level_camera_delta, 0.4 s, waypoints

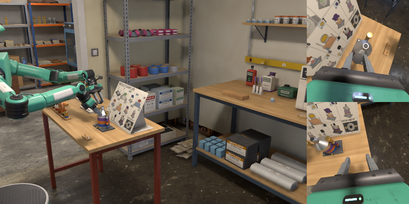R -342 596 1657, 45 83 33, 59 0 -81, 50. L -378 606 1933, 42 85 -33, -61 0 -79, 32. Base. Camera 788, 0 30 95, 100 0 0

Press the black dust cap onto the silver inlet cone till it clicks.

R500500501 L502496470500510499468 B500500500
